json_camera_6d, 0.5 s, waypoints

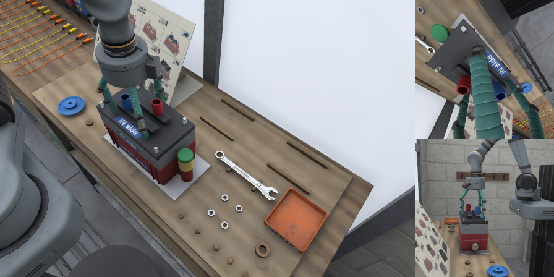R -172 -59 684, -2 59 81, -66 60 -45, 120. Base. Camera 1560, 2 -59 -81
{"arm": {"position": [-0.172, -0.059, 0.684], "rotation": [0.747, 0.547, -0.379, -0.665, 0.596, -0.451], "gripper": 0.120}, "base": [0.000, 0.000, 0.000]}

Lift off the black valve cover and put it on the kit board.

{"arm": {"position": [-0.172, -0.057, 0.686], "rotation": [0.747, 0.546, -0.380, -0.665, 0.597, -0.449], "gripper": 0.080}, "base": [0.000, 0.000, 0.000]}
